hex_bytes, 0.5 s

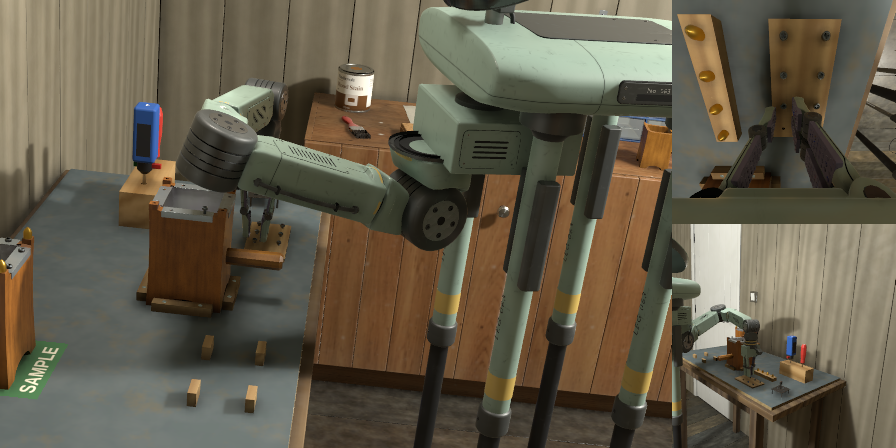R -72 760 1726, 0 100 0, 100 0 -4, 20. Base. Camera 816, 4 39 92, 99 -10 0

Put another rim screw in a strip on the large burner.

80D7F888C800800800D58800800800
